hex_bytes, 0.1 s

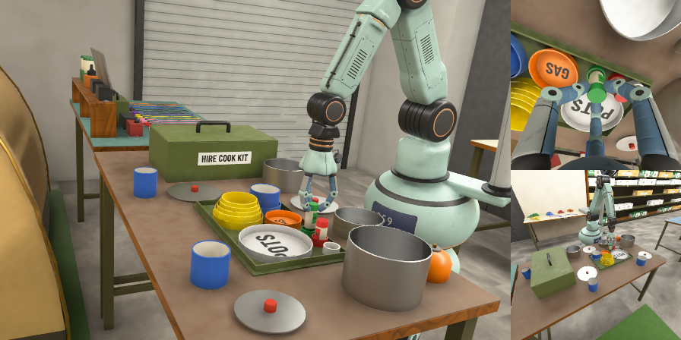R 187 398 1086, 0 100 -1, 31 -1 -95, 24, tips 0 -18 147, 18 11 146, -18 10 146. Base. Camera 490, 3 28 96, 100 -9 0

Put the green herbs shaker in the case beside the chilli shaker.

7FF800846800800800EF680080080080080080080380E7FC800800800
